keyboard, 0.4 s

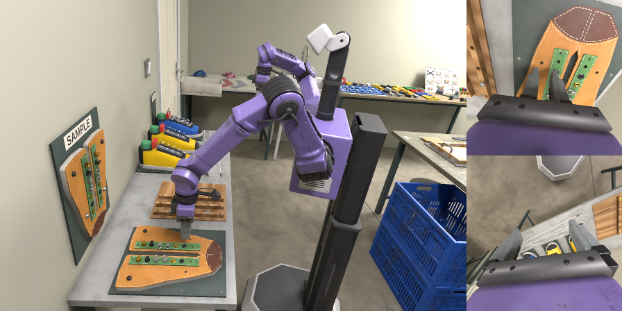R 155 388 1340, 0 100 0, -25 0 -97, 94. L -98 652 737, -1 100 0, 4 0 -100, 24. Base. Camera 707, 4 45 89, 100 -8 0

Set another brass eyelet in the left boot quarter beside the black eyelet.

L> d5 r1 w94
